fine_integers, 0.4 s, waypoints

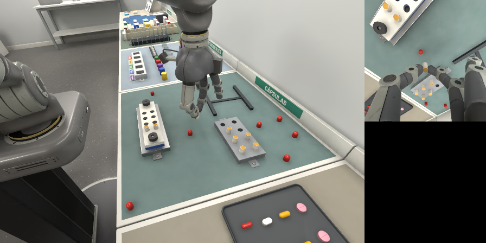R 500 -82 101, 1 -1 -100, 74 68 0, 7, tips 0 -16 175, 30 103 173, 0 14 178, -30 98 175. Base. Camera 361 -472 407, 18 74 -65, 96 -28 -6
50015,-8178,10090,12572,28672,-44,686,0,-1603,17539,3034,10289,17344,0,1413,17791,-3035,9826,17549,0,0,0

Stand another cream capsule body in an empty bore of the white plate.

41213,-4617,10033,12611,28756,-30,0,0,-810,17214,3034,10790,16997,0,113,17241,-3034,9651,17526,-1,0,-2
